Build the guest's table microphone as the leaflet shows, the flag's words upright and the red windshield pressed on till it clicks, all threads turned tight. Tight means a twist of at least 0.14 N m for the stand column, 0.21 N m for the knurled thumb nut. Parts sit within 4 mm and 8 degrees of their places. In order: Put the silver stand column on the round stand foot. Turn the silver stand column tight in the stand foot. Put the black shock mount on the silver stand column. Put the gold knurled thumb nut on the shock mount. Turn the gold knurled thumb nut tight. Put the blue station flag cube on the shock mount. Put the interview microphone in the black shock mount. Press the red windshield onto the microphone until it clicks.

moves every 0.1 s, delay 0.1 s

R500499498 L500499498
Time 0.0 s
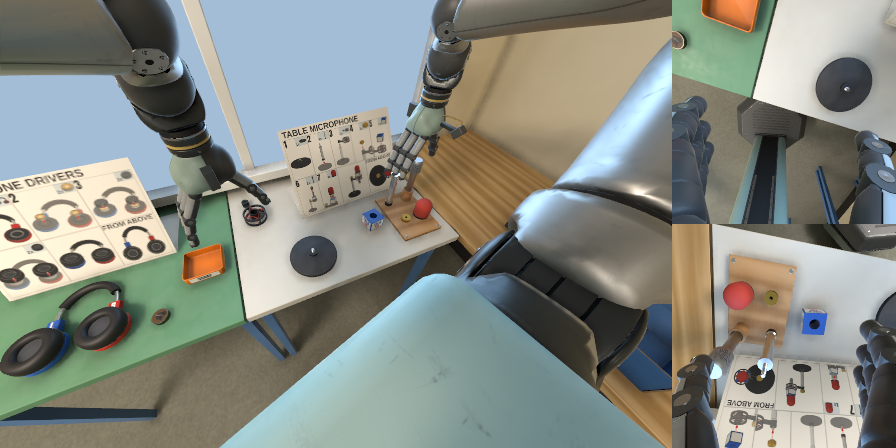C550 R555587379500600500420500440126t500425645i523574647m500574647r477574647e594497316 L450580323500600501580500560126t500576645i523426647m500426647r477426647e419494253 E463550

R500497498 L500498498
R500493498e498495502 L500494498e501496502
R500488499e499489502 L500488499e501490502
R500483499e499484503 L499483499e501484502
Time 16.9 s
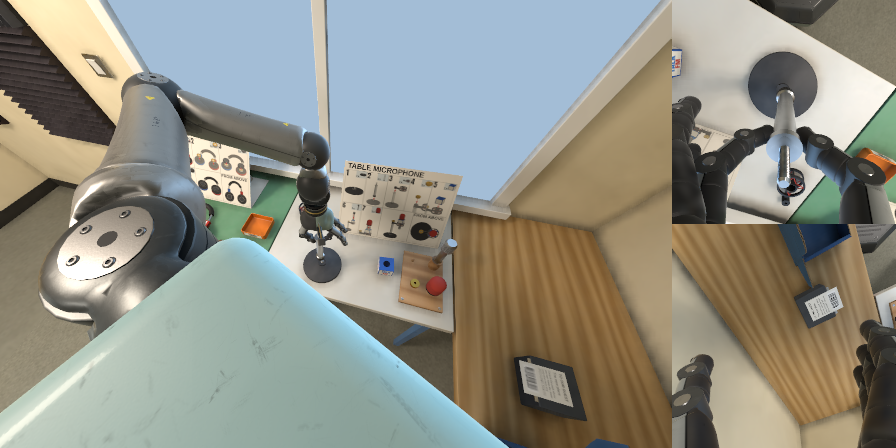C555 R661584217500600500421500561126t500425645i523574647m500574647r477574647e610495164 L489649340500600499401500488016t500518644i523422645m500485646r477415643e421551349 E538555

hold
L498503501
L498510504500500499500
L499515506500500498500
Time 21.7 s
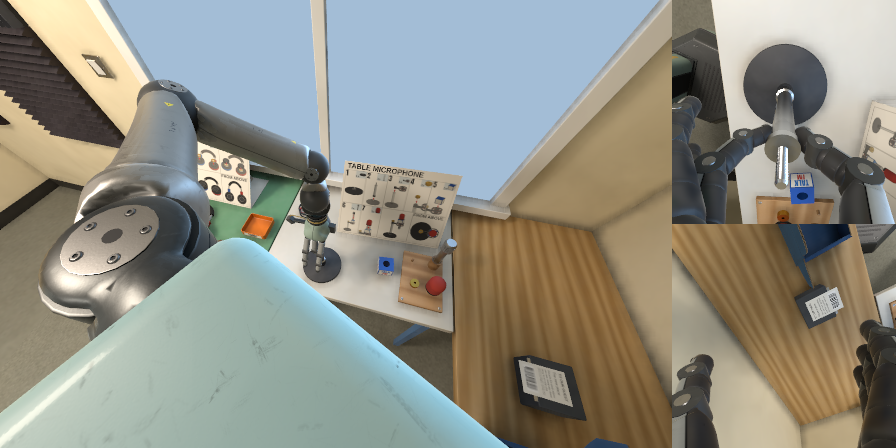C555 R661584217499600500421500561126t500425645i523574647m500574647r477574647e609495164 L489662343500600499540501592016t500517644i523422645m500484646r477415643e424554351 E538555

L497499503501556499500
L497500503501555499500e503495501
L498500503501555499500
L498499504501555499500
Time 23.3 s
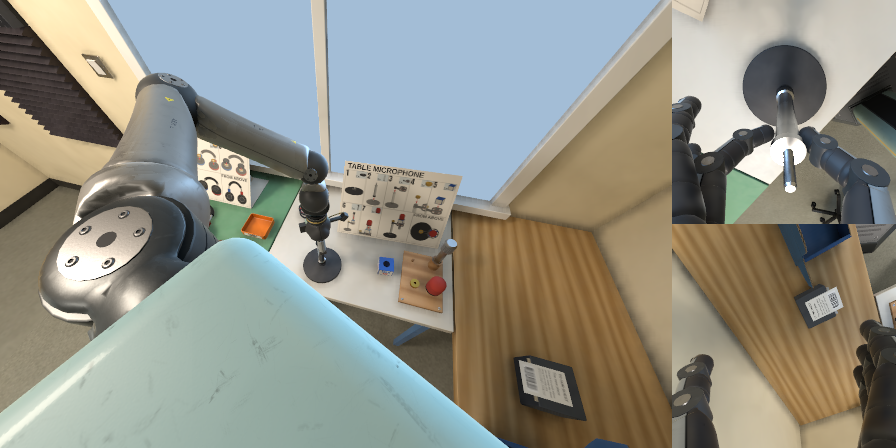C555 R661584217500600500421500561126t500425645i523574647m500574647r477574647e610495164 L489663343500600500527500404021t500522645i523422645m500483646r477415643e426552351 E538555

Lt500504500i500486492m500494500r500491494
L499500499500499500500t500504500i500486492r500490493
L498500498500494500500t500502500i500487491r500491493
L498501497500488501500t500499500i500490492r500491493
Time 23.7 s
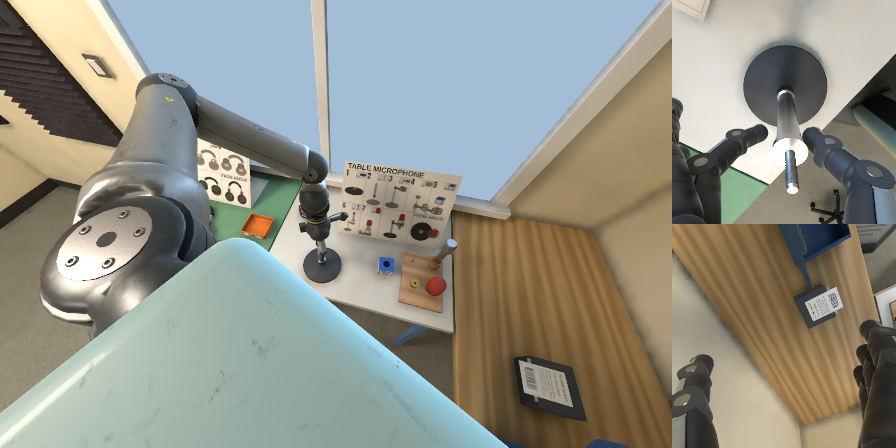C555 R661584217500600500421500561126t500425645i523574647m500574647r477574647e610495164 L489663343500600500528500404031t500526645i523408637m500478646r477406637e426552351 E538555

L498501497500482501500i500491493r500493494e503499502
L499500499500475500500i500495496r500495496
L499499499500463500500i500497498
L499500499500452501500r500497497
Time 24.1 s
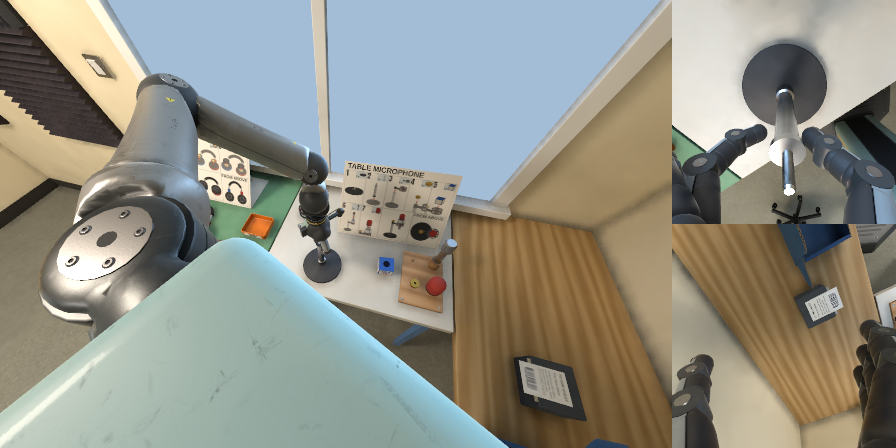C555 R661584217500600500421500561126t500425645i523574647m500574647r477574647e610495164 L488663343500600500559500419031t500525645i523399630m500477646r477399631e426552351 E538555

L499500500501448501500i500499499r500499499
L499500500501447500500r500499499e501500500
L499499499500447500500r500498498
L500499499500447501500
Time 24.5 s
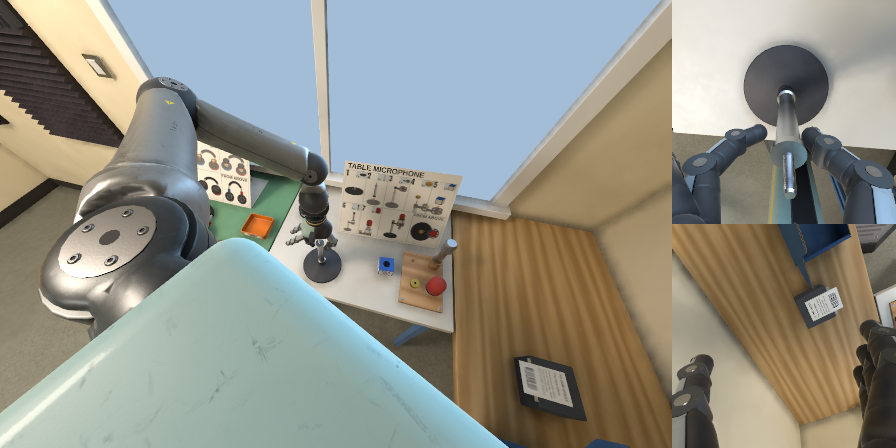C555 R661584217500600500421500561126t500425645i523574647m500574647r477574647e610495164 L488663343500600500599500484030t500525645i523398629m500477646r477399631e425553350 E538555

L499500499500446501500
L500499500500447500500
L499499500500447501500
L499500499500447501500e502501501
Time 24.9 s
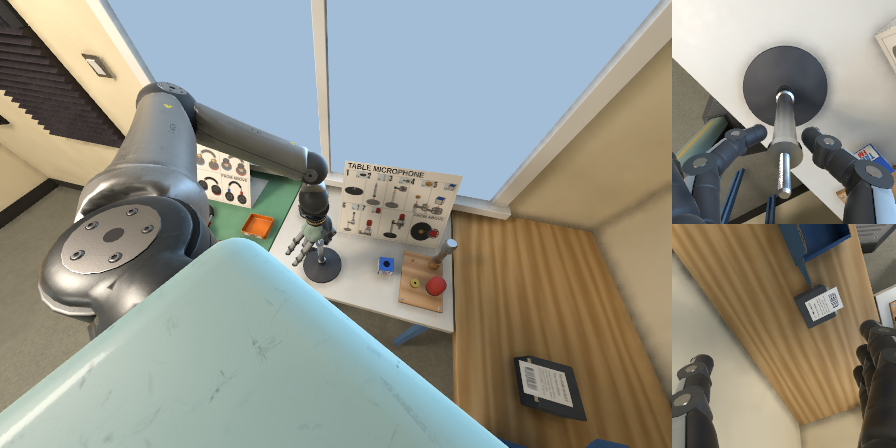C555 R661584217500600500421500561126t500425645i523574647m500574647r477574647e610495164 L488663343500600500579500561030t500525645i523398629m500477646r477399631e424555350 E538555

L499500499501447501500
L500499500501447501500
L499499499500446500500
L499499499500446500500e498502499
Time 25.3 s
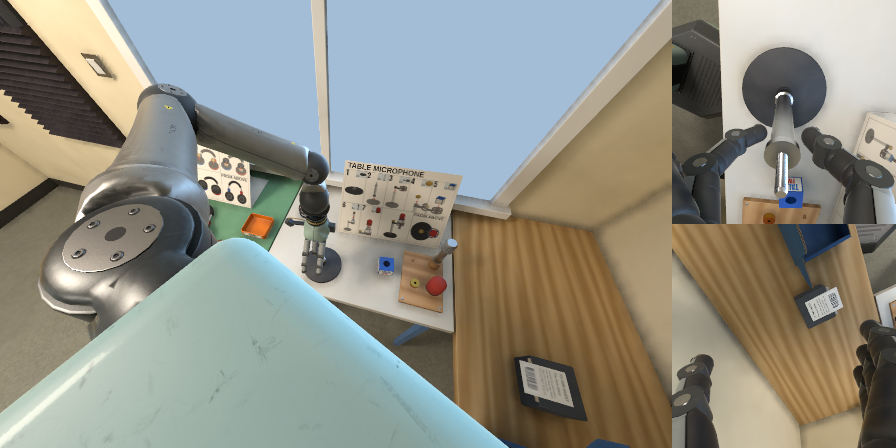C555 R661584217500600500421500561126t500425645i523574647m500574647r477574647e610495164 L488663343500600500510500599030t500525645i523398629m500477646r477399631e424556350 E538555

L499500499500446501500
L499500500500447501500
L499500500500446500500e501500500
L499499500501447500500
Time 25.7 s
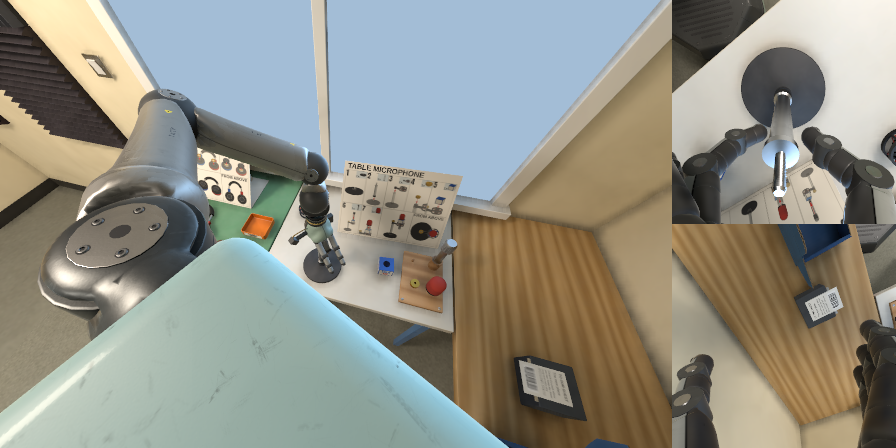C555 R661584217500600500421500561126t500425645i523574647m500574647r477574647e610495164 L488663343500600500434500575030t500525645i523398629m500477646r477399631e423558349 E538555

L500499499500447501500
L499499499500447501500
L499499499500447500500
L499499499500446500500
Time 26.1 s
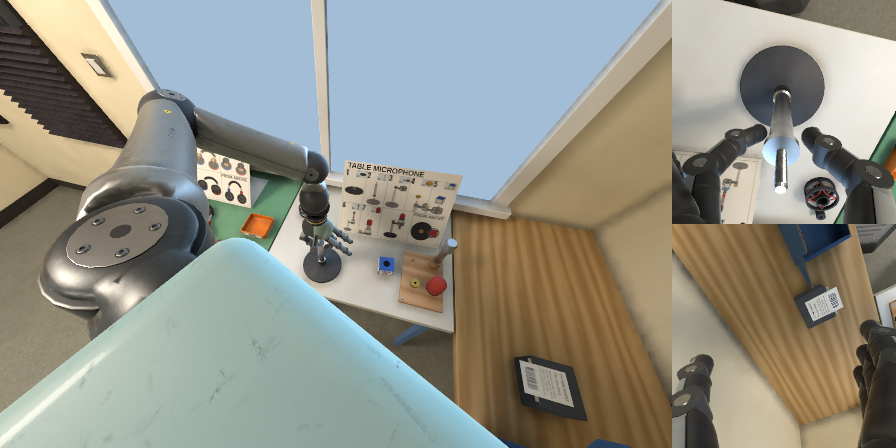C555 R661584217500600500421500561126t500425645i523574647m500574647r477574647e610495164 L488663343500600500400500505030t500525645i523398629m500477646r477399631e423558349 E538555

L499500499500446501500e501500501
L499500500501448501500t500499500m500501500r500498498
L500500500501457500500t500495500m500504500
L500499499500470500500t500492500m500508500
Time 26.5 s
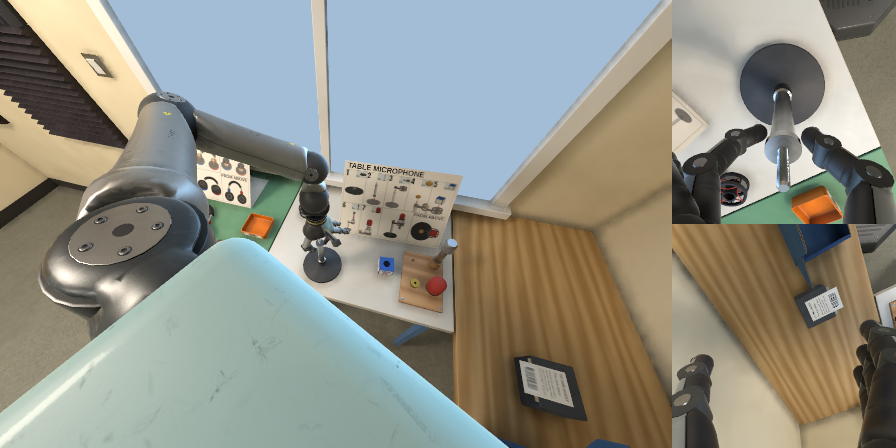C555 R661584217500600500421500561126t500425645i523574647m500574647r477574647e610495164 L488663343500600500426500433030t500525645i523398629m500477646r477399631e423559349 E538555

L499499499500484500500t500495500m500503500r500498498
L499499500500495500500t500496499i500502502m500507498r500499499
Lt500491496i500504504m500515494r500501501
Lt500489496i500506505m500517494r500505504
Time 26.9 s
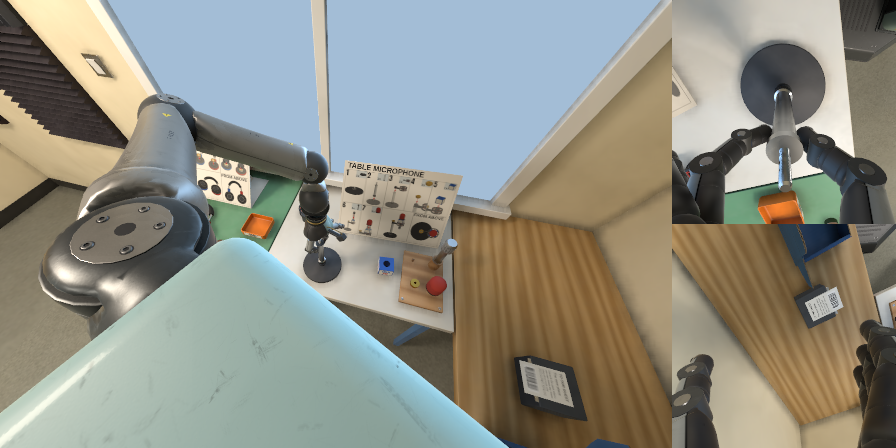C555 R661584217500600500421500561126t500425645i523574647m500574647r477574647e610495164 L488663343500600500442500419019t500519644i523398630m500483646r477400632e422560349 E538555

L499499499500502500500t500492497i500506505m500511496r500507505
L499499499500512500500t500492498i500506505m500512496r500507505
L499499499500524499500t500491497i500506505m500513495r500507505
L499499499500538499500i500507505r500507504
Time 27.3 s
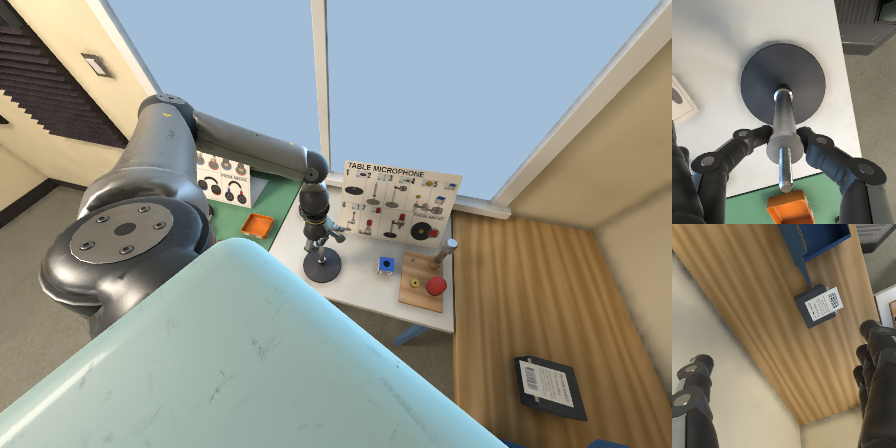C555 R661584217500600500421500561126t500425645i523574647m500574647r477574647e610495164 L488663343500600500432500427017t500518644i523405635m500484646r477408637e422560349 E538555

L499499499500549500500t500490496m500515494r500507504e504497502
L499500499500554500500t500490496m500517493r500505503
L499500498500554499500t500488496i500504502m500520492r500506503
L498499498499555499500t500487495i500504502m500522491e503497501
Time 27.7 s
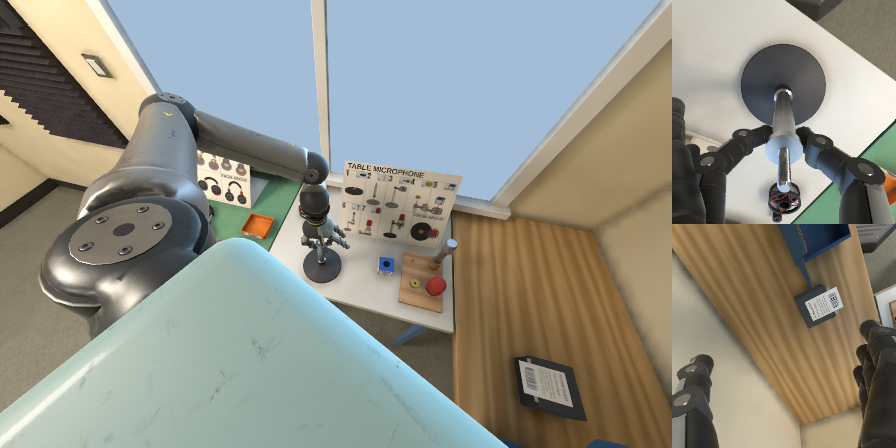C555 R661584217500600500421500561126t500425645i523574647m500574647r477574647e610495163 L488663343500600500400500491016t500517644i523411640m500484646r477415642e423559349 E538555

L497499498499556500500t500486494i500505503m500523489
L497499498500555500500i500505503m500524489r500504501
L497500498500554500500r500503501e503496502
L497499498500555500500
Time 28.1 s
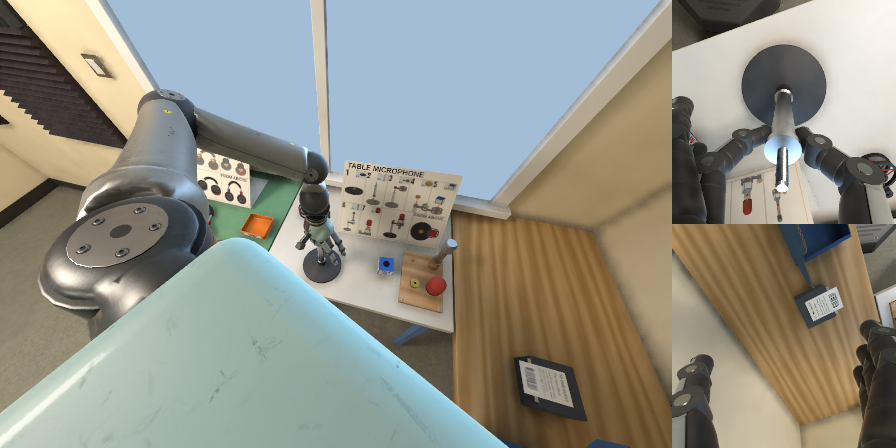C555 R661584217499600500421500561126t500425645i523574647m500574647r477574647e609495163 L488663343500600500426500568016t500517644i523417643m500483646r477421644e422558349 E538555

L496499498500556500500
L496500499500555500500
L495500499500554500500e502497501
L495499500500554500500e502496501
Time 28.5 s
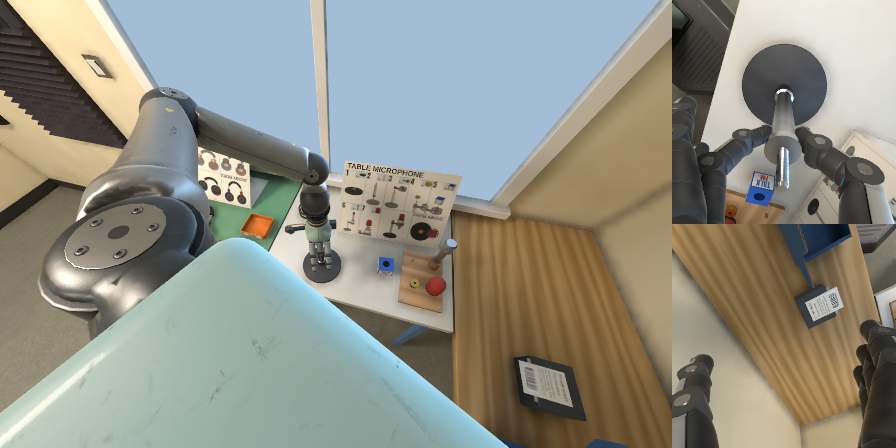C555 R661584217500600500421500561126t500425645i523574647m500574647r477574647e609495163 L489663343500600500501500600016t500517644i523418644m500483646r477422645e423557350 E538555

L495499500500555500500e502496501
L495500501500555500500e502497501
L495500501500555500500e502497501
L495499502500554499500e500496500
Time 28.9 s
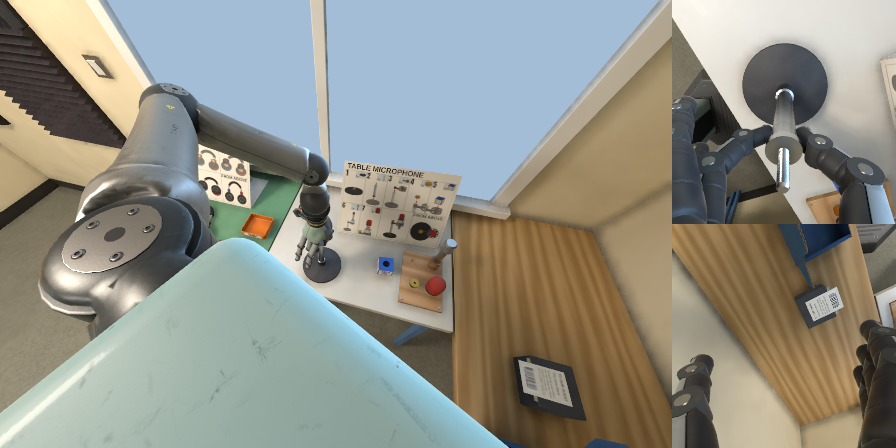C555 R661584217499600500421499561126t500425645i523574647m500574647r477574647e609495164 L489664342500600500575500566016t500517644i523419644m500484646r477422645e424556350 E538555

L496500502500554499500e500495501
L496500502500555500500
L497499503500555500500
L498499503500555499500
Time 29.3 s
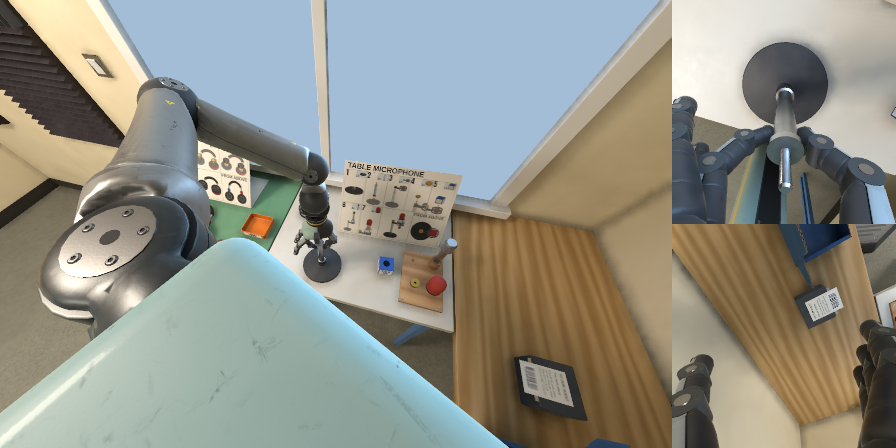C555 R661584217499600500421500561126t500425645i523574647m500574647r477574647e609495164 L488663342500600500599500490016t500518644i523419644m500485646r477422645e425554351 E538555

L498500502500555499500e503496501
L498499502501555499500
L499499502500553499500t500488496m500516493
L499499501500543499500t500496499m500506498
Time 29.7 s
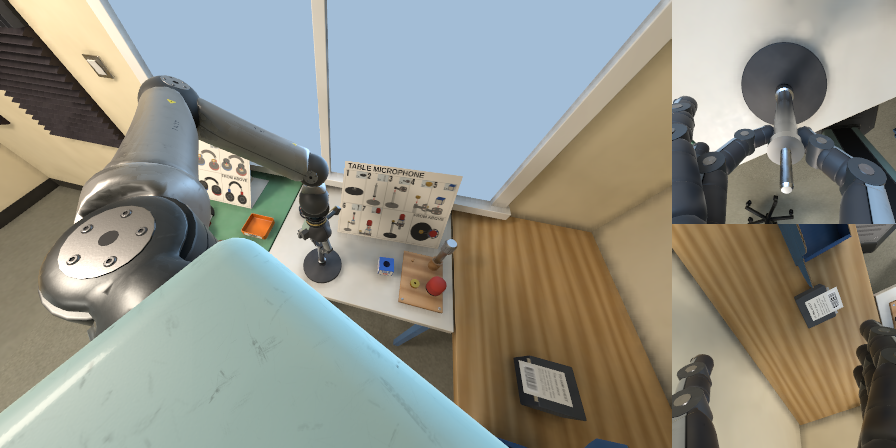C555 R661584217500600500421500561126t500425645i523574647m500574647r477574647e610495164 L488664342500600500559500419016t500518644i523419644m500485646r477422645e426553351 E538555

L499499501500531499500t500501500m500499500e504495501
L499500501500517500500
Lt500501500
Lm500499500
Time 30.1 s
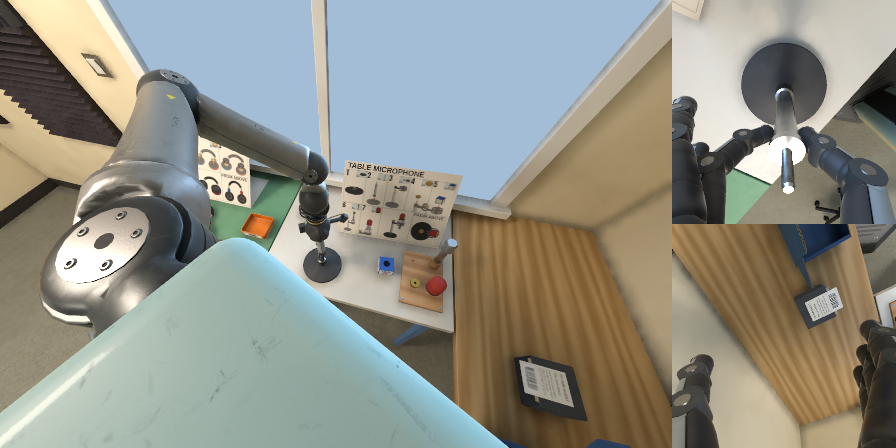C555 R661584217500600500421500561126t500425645i523574647m500574647r477574647e610495164 L488663343500600500524500403020t500521645i523419644m500484646r477422645e427551351 E538555

Lt500502500m500497500
Lt500504500m500496500
L499499499t500504499
L499499499500497499500t500502499i500499499r500498499
L500499499501492499500t500501500i500489493m500497500r500488494
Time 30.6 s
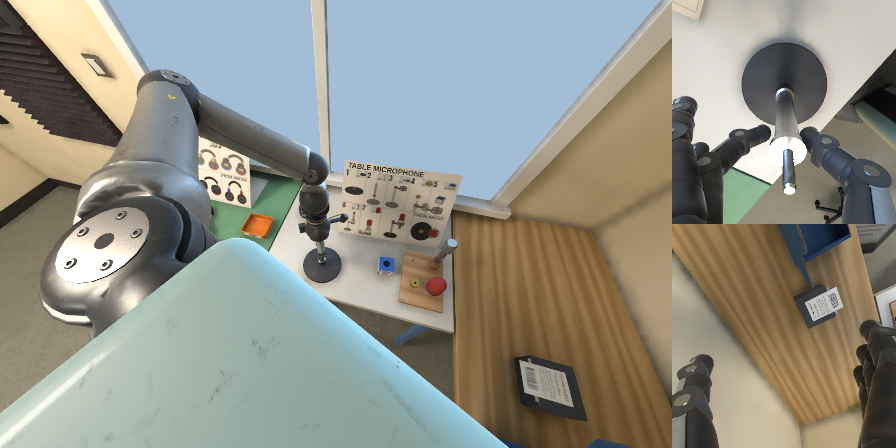C555 R661584217500600500421500561126t500425645i523574647m500574647r477574647e610495164 L488663343499600500524500403026t500524645i523419644m500480646r477422645e427551351 E538555

L499500498501486500500i500487492r500483491
L499500499500479500500i500487491m500498501r500486492
L499499499500470500500i500489491r500488491
L499499500500458500500i500491493
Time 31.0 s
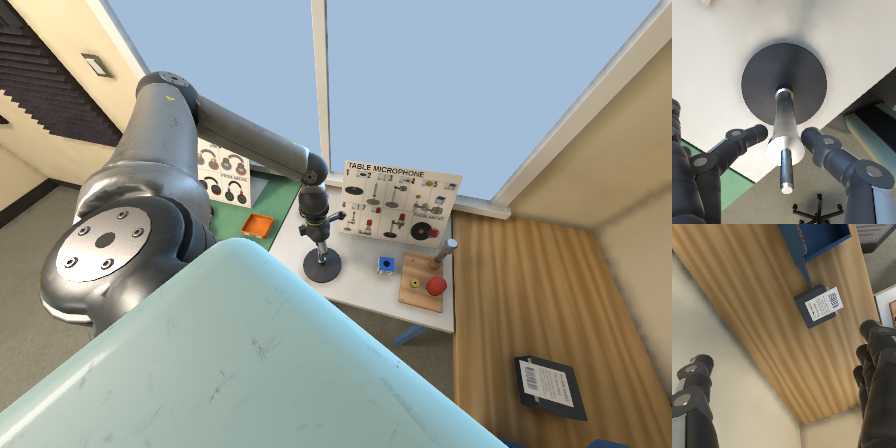C555 R661584217500600500421500561126t500425645i523574647m500574647r477574647e610495164 L488663343500600500544500410030t500525644i523407637m500478646r477407637e426552351 E538555

L499500499500449500500m500499500r500493494
L499499499500446501500e501501501
L499499499500446501500i500499499
L500499500500447500500
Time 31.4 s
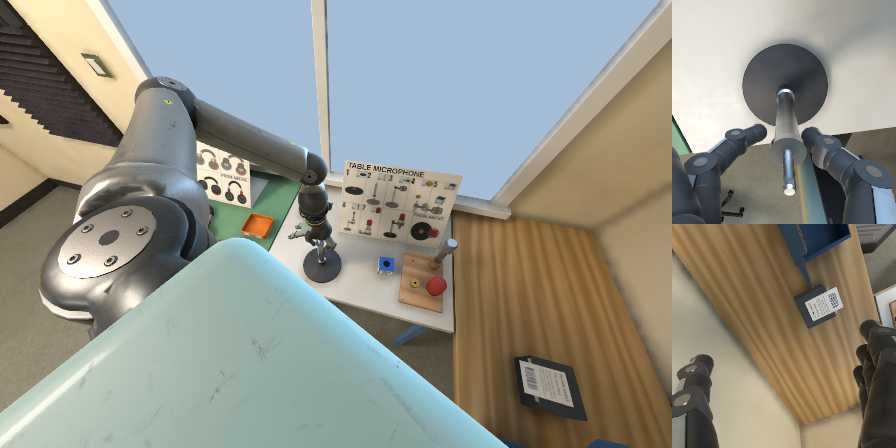C555 R661584217500600500421500561126t500425645i523574647m500574647r477574647e610495164 L488663342500600500592500461031t500525644i523398630m500477647r477399630e425553350 E538555

L500500499500447500500
L499500500500447500500
L499500500500446501500i500498498e501501501
L499499499500446501500
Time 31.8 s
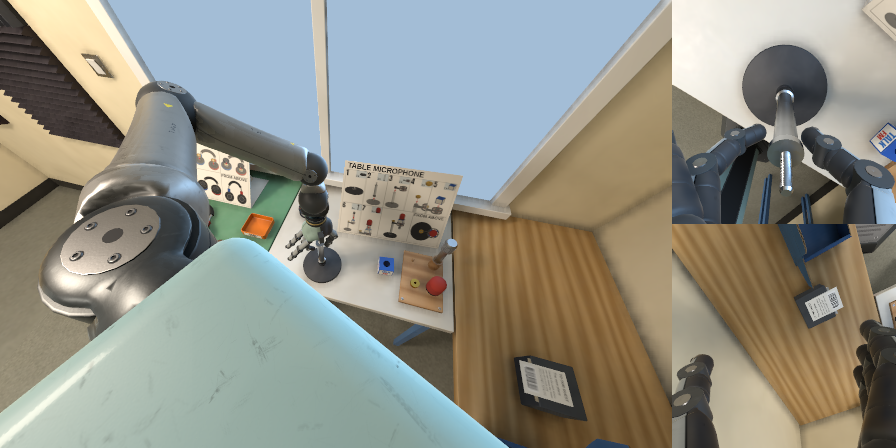C555 R661584217500600500421500561126t500425645i523574647m500574647r477574647e610495164 L488663343501600500592499540031t500525644i523399631m500476647r477398630e424555350 E538555

L500499499500446500500
L499500499500447500500
L499499500500446500500e501500500
L499499500500446501500
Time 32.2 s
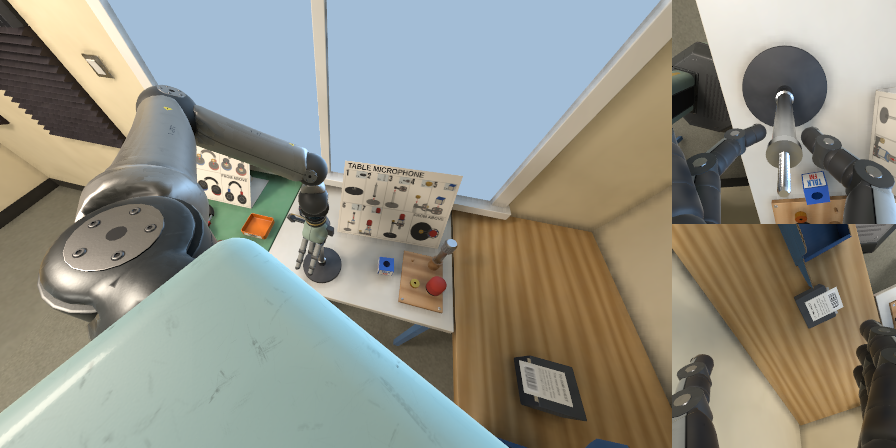C555 R661584217500600500421500561126t500425645i523574647m500574647r477574647e610495164 L488663342501600500534500594031t500525644i523399631m500476647r477398630e423557349 E538555

L500499500500447501500
L499500499500446500500
L499500500500447500500
L499500499500447500500e502502500
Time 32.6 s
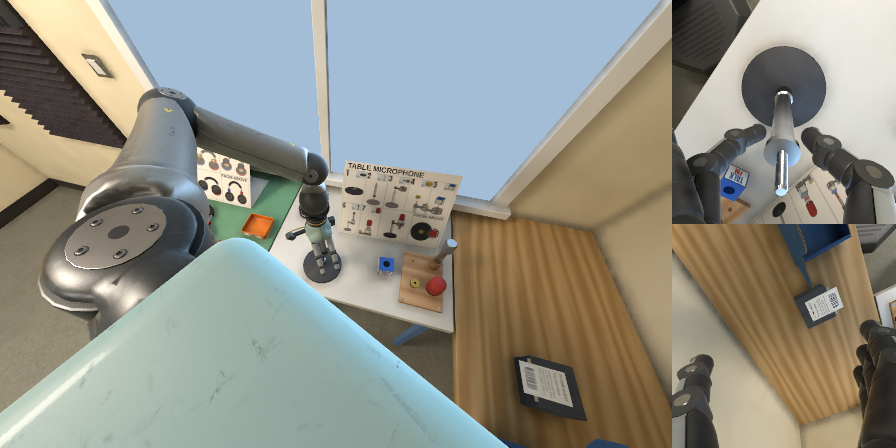C555 R661584217500600500421500561126t500425645i523574647m500574647r477574647e610495164 L488663343500600500454500589031t500525644i523399631m500476647r477398630e423558349 E538555

L499499499500447500500
L499499499500446500500
L499500499500447501500
L499500500500446501500e503502501
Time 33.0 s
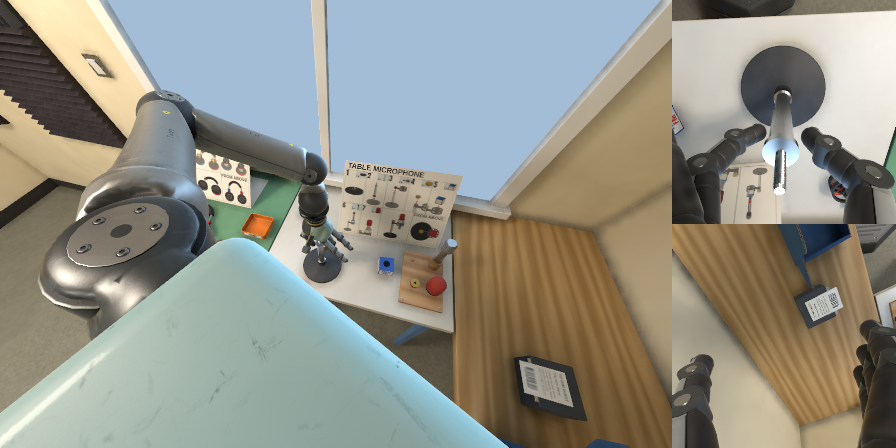C555 R661584217500600500421500561126t500425645i523574647m500574647r477574647e610495164 L488663343501600501404500528031t500525644i523399631m500476647r477398630e422558349 E538555

L499499500500446500500
L500499499500448500500
L499499499500452500500t500498501i500498498m500503500
L499499500500462500500t500494501m500507500e500500500
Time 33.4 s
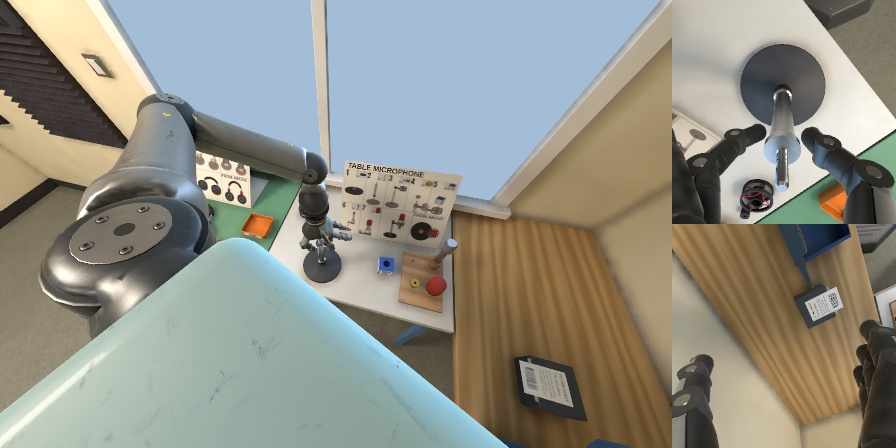C555 R661584217500600500421500561126t500425645i523574647m500574647r477574647e610495164 L488663343500600500414500449031t500525644i523399631m500476647r477398630e422560349 E538555

L499500499500475500500t500491500m500510500
L500500499500490500500t500495500m500505500
Lt500494500m500501500
L499499499500500500500t500495498i500498499m500509497r500501501
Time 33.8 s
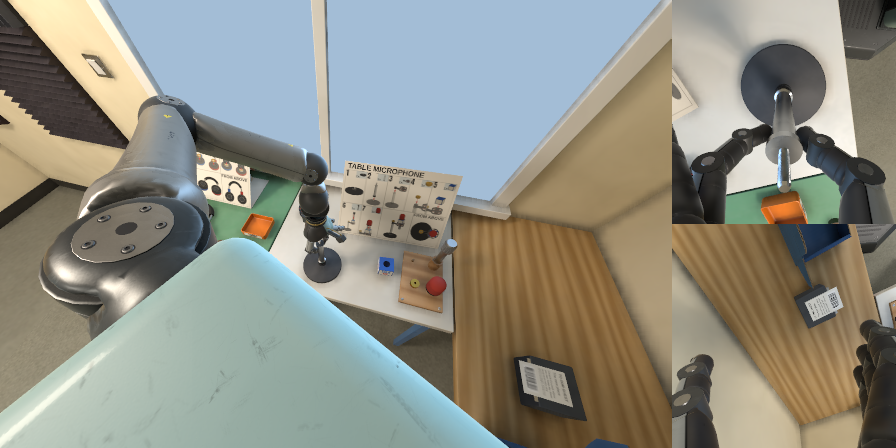C555 R661584217500600500421500561126t500425645i523574647m500574647r477574647e610495164 L488664343500600500440500420019t500519645i523400631m500482647r477398630e422560349 E538555

Lt500489495i500501501m500519492r500506505
Lt500484492i500505504m500527487
L499500499500505500500i500506505r500506505
L499499499500516500500t500484493i500506505m500526488r500506505
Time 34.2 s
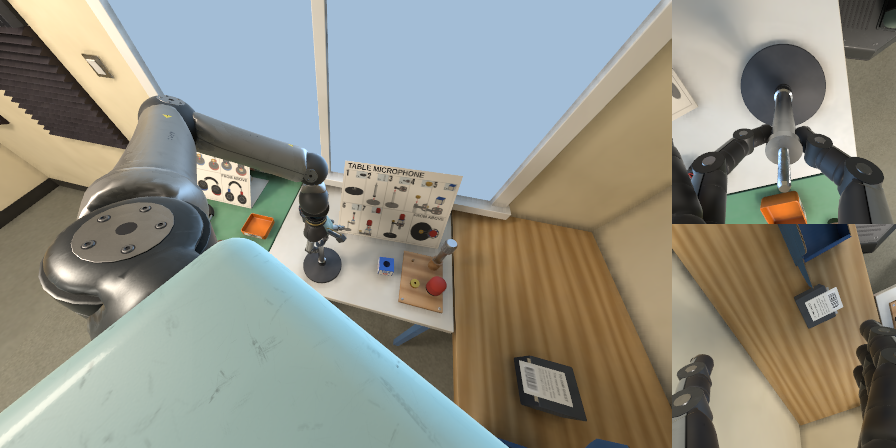C555 R661584217500600500421500561126t500425645i523574647m500574647r477574647e610495164 L488664343500600500440500420016t500517645i523401632m500484646r477402633e422560348 E538555

L499499499500530499500i500506505r500507505
L499499499500544499500i500506505r500507505e502496501
L499499499500552500500
L499499498500554500500r500505503
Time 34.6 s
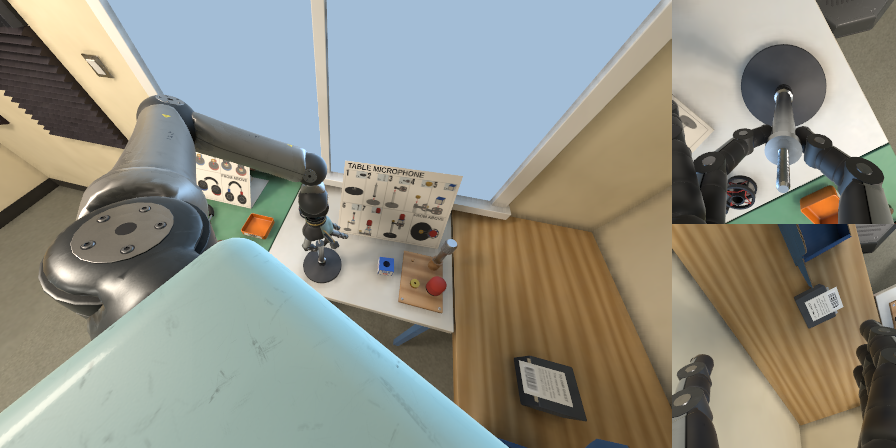C555 R661584217500600500421500561126t500425645i523574647m500574647r477574647e610495163 L488664343501600501412501452016t500517644i523408638m500484646r477409639e422559348 E538555

L499499498500555500500
L498499498500554500500e503496502
L498499498500554500500i500499499r500503502
L497499498500555500500
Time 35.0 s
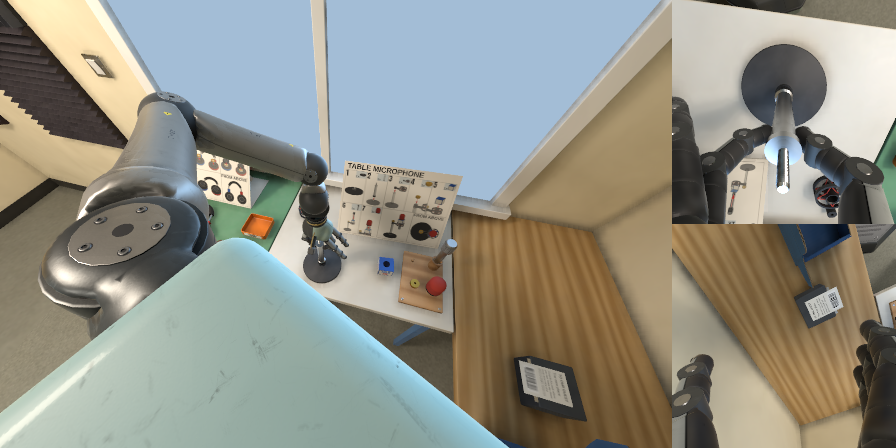C555 R661584217500600500421500561126t500425645i523574647m500574647r477574647e610495163 L488664343501600501405500532016t500517644i523412641m500484646r477414642e422558349 E538555

L497499498500556500500
L497499498500554500500e502495502
L496499498500554500500r500500499
L496499499500555500500
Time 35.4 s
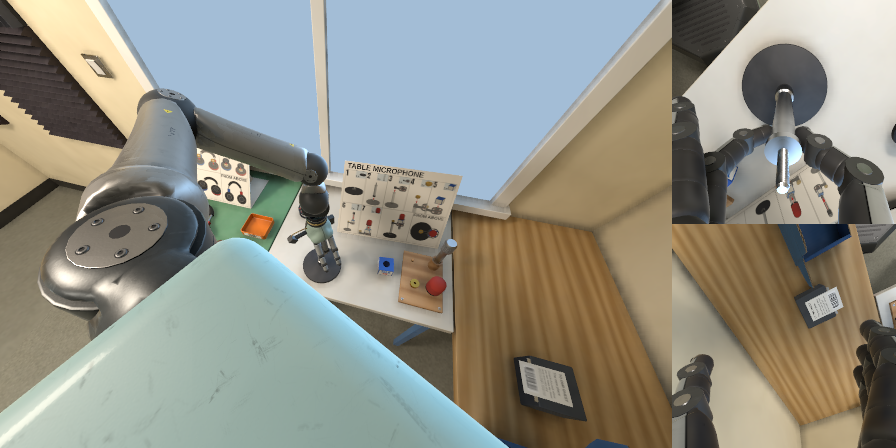C555 R661584217500600500421500561126t500425645i523574647m500574647r477574647e609495163 L489664343501600500460500592016t500517644i523415643m500484646r477416643e423557349 E538555

L496499499500556500500r500501500
L496499499501555500500r500504502e503495502
L495499500501555500500
L495499501500555500500
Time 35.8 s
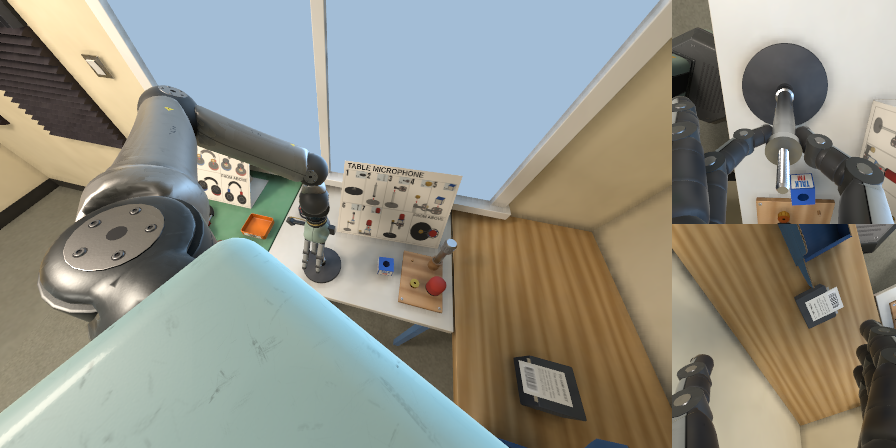C555 R661584217499600500421500561126t500425645i523574647m500574647r477574647e609495163 L489664342501600500541499591015t500517644i523415643m500484646r477418643e424556350 E538555

L496499501500554500500
L496499501501555500500r500502501
L496499501501554500500e504494502
L497499502500555500500
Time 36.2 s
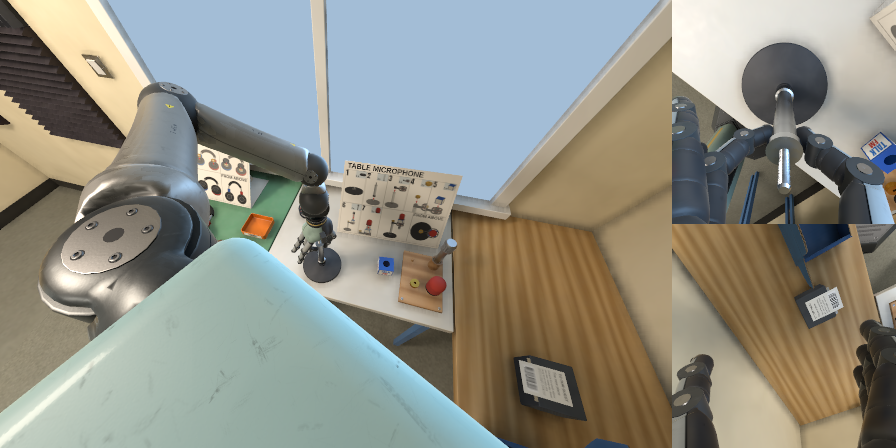C555 R661584217499600500421500561126t500425645i523574647m500574647r477574647e609495164 L488664342500600500595500531015t500518644i523415643m500485646r477421645e424555350 E538555

L497499502500555499500
L498499502500555499500
L498499501501555499500
L498499501501555499500e504495501
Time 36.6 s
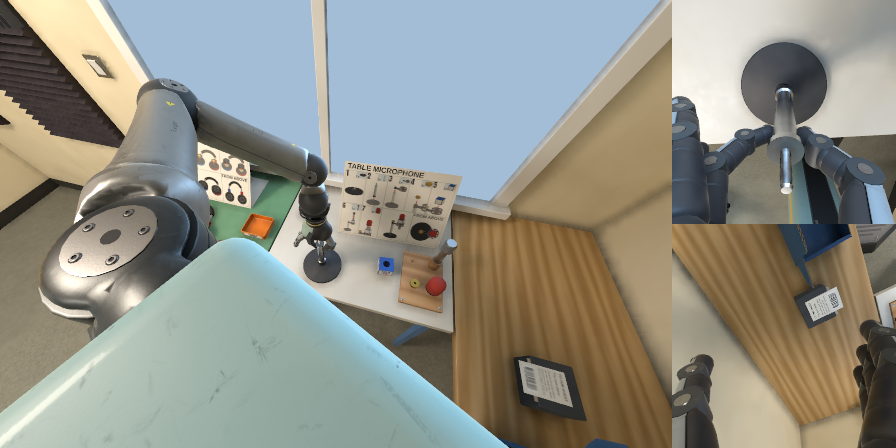C555 R661584217500600500421500561126t500425645i523574647m500574647r477574647e610495164 L488664342500600500587500451015t500518645i523415643m500485646r477422645e425554351 E538555

L499499501500550500500t500490497i500498499m500514495
L499499501500538500500t500499500i500499500m500501500
L499499500500525499500t500501500m500499500
L499499500500511499500
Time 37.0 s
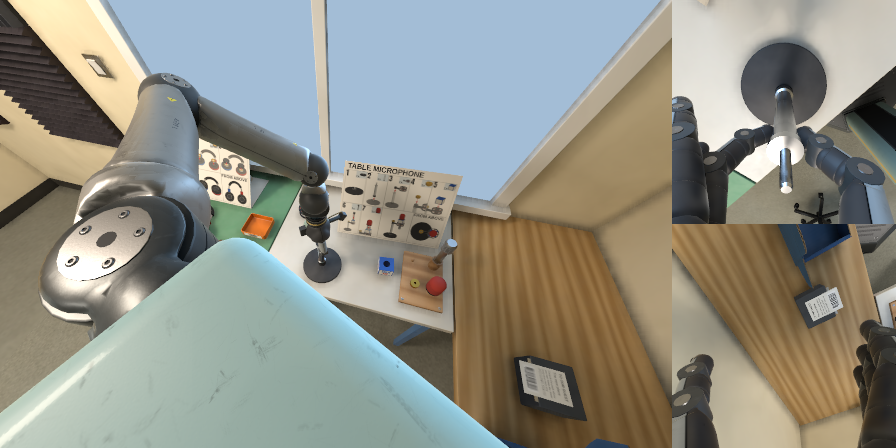C555 R661584217500600500421500561126t500425645i523574647m500574647r477574647e610495164 L488664343500600500533500406017t500519645i523415643m500484647r477422645e426552351 E538555

L499500500500503500500t500501499i500501500m500500499
Li500501501m500500499
Lt500504500i500496498m500495500r500496498
L499499499500497500500t500506500i500489493m500492500r500486492
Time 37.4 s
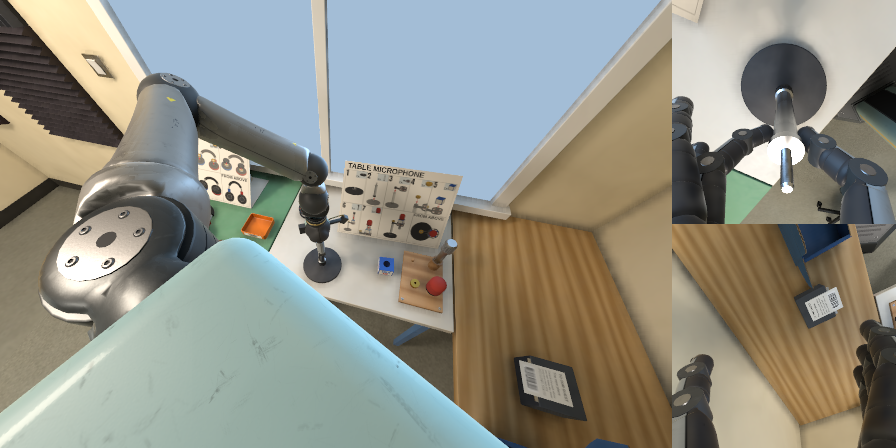C555 R661584217500600500421500561126t500425645i523574647m500574647r477574647e610495164 L488664343500600500523500403020t500521645i523416643m500483646r477422645e426552351 E538555

L499499499500492500500i500491494m500494500r500482489
L499500499500486500500t500502500i500489491m500497500r500484489
L499500499500480500500r500489491
L499500500500471500500i500493494r500493494
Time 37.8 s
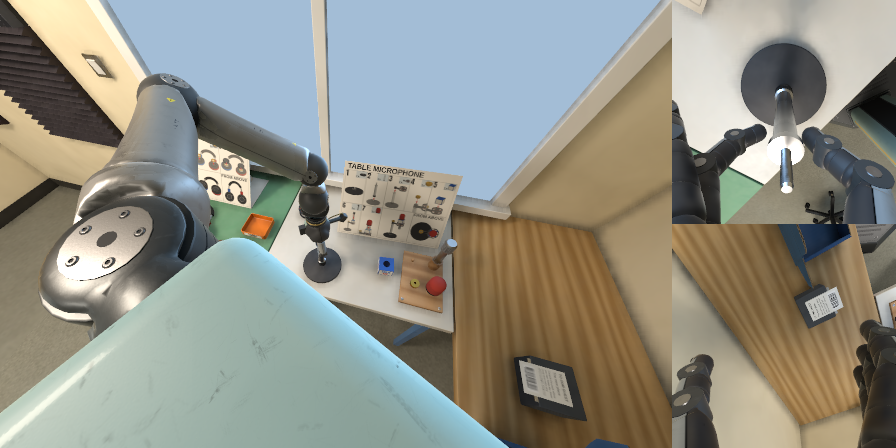C555 R661584217500600500421500561126t500425645i523574647m500574647r477574647e610495164 L488664343500600500534500406032t500526645i523406636m500476646r477406636e426552351 E538555

L500499500500459501500r500495496e502499502
L499499499500450501500i500494495
L500499499500447501500i500494495
L499500499500447501500i500496496
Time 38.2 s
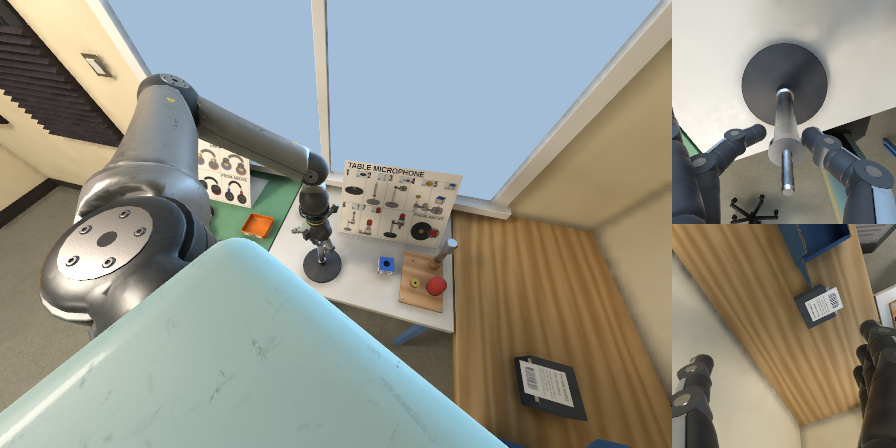C555 R661584217499600500421500561126t500425645i523574647m500574647r477574647e610495164 L488663343500600500581500441032t500525645i523402633m500476646r477398629e426553351 E538555

L499500500501447501500i500497497
L499499500501446500500e500502499
L499499499500446500500
L499500499500447500500
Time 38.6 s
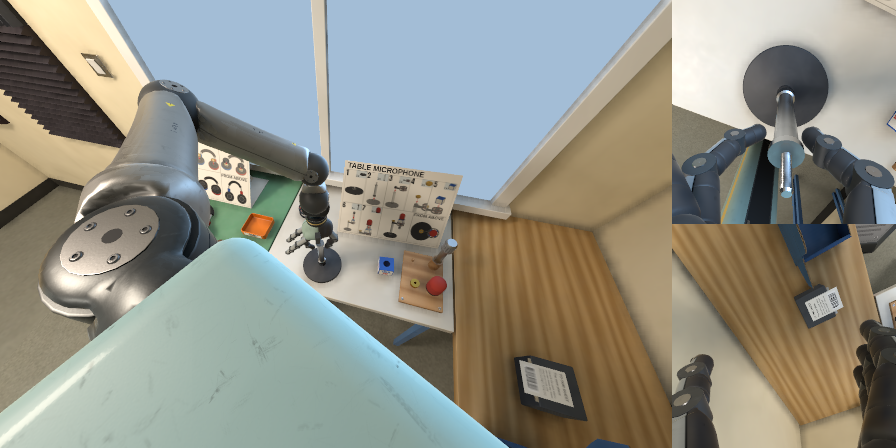C555 R661584217500600500421500561126t500425645i523574647m500574647r477574647e610495164 L488664343500600500598500518032t500525645i523398630m500476646r477398629e425555350 E538555

L499500499500447501500
L499499500500447501500e502500501
L500499500500446501500
L500499499500446500500
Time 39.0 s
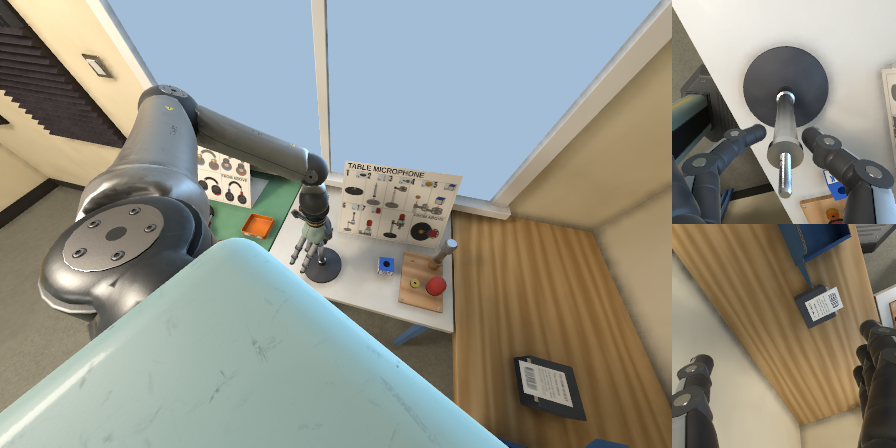C555 R661584217500600500421500561126t500425645i523574647m500574647r477574647e610495164 L488664343500600500555500583032t500525645i523398629m500476646r477398629e424556350 E538555

L499500499500446500500
L498500499500447501500
L499499500500447501500e502500501
L499499500500446501500
